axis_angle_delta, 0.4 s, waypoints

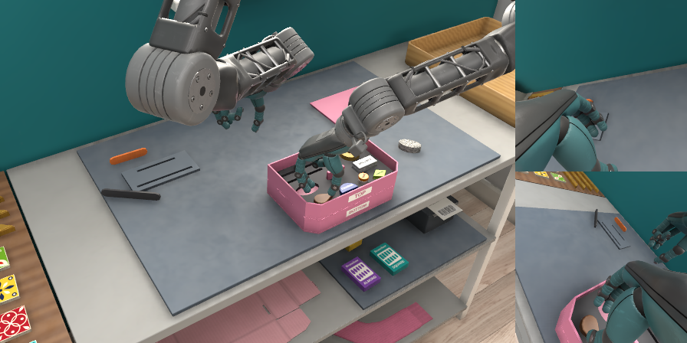R -74 168 859, -10 -6 -99, 86 50 -12, 32, tips 15 22 124, 24 70 126, 6 69 125, -10 42 57. L 160 212 887, 0 0 -100, -76 -65 0, 47, tips 15 -15 124, 24 -78 125, 6 -78 125, -10 -40 66. Base. Camera -688 683 1560, 66 -40 -64, -52 -86 0

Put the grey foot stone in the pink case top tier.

right position: 0.2 0.1 0.6; rotation: -0.25 -0.80 -0.55 0.1; gripper: 3.0; thumb: 0.0 0.2 0.0; index: 0.0 -0.1 -0.1; middle: 0.0 -0.1 0.0; ring: 0.0 -0.2 0.8
left position: 0.0 0.0 0.0; gripper: 4.7; thumb: 0.0 0.0 0.0; index: 0.0 0.0 0.0; middle: 0.0 0.0 0.0; ring: 0.0 0.0 0.0
base: 0.0 0.0 0.0
